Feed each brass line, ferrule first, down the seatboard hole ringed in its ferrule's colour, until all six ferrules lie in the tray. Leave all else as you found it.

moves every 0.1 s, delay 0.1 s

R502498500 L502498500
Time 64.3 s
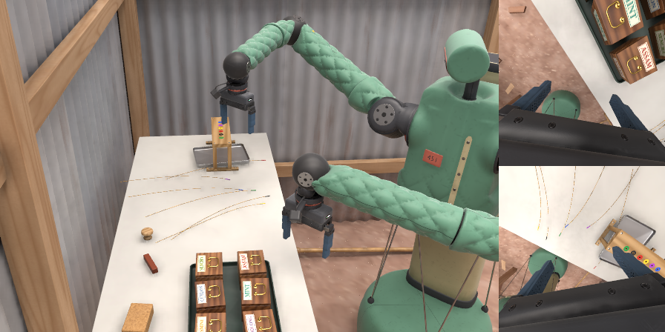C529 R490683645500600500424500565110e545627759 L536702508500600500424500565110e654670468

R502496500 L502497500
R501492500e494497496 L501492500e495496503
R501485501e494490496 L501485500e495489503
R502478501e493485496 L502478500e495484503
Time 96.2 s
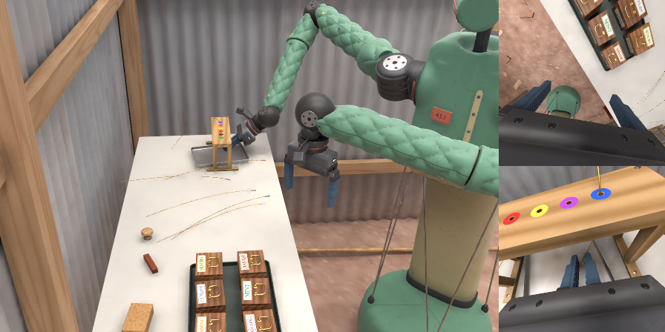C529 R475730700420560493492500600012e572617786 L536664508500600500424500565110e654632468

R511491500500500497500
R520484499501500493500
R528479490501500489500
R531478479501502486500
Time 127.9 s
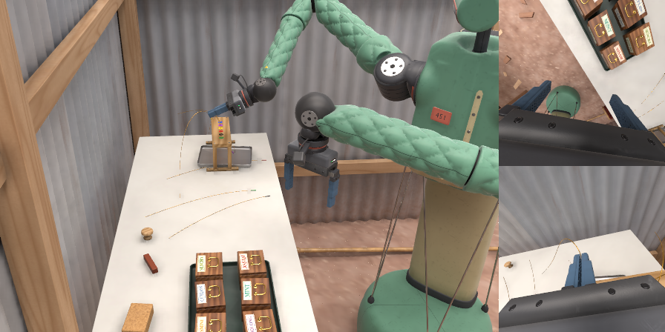C529 R464685680407535491490500599002e569600780 L536664508500600500424500565110e654632468

R518519538499502514500
R516522532499501513500
R511522521499501510500 L501499499
R507518511500500506500
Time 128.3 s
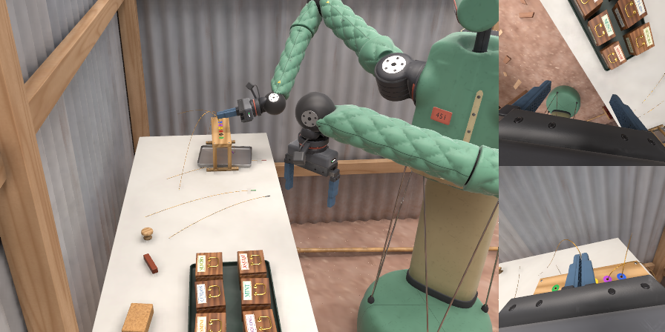C529 R471694693402517492491500600002e574607784 L536664508500600500424500565110e654632468

R503510504500500503500
hold
hold
R502497500
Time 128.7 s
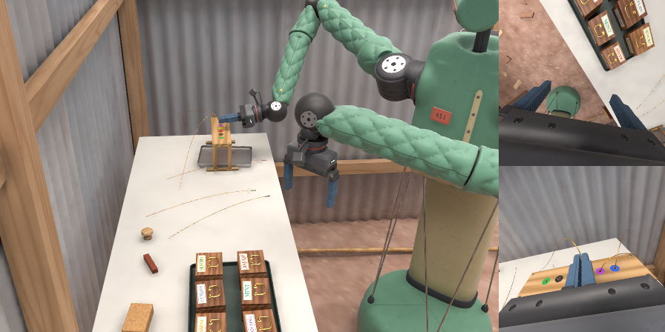C529 R471697695401514492491500600002e573608784 L536665508500600500424500565110e654632468

hold
hold
R501503500
R501506501
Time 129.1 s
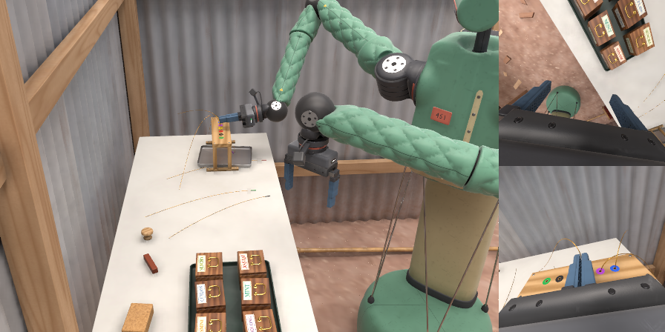C529 R471698694401514492491500600002e572609784 L536664508500600500424500565110e654632468

R501507501
R501506500
R502505500
R502504500
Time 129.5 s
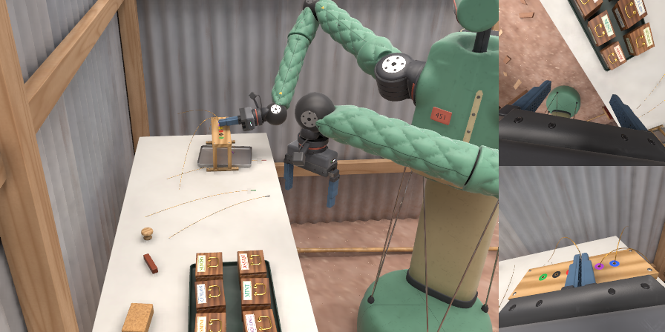C529 R471701695401514492491500600002e570610784 L536664508500600500424500565110e654632468

R502504500
R502504500
hold
hold
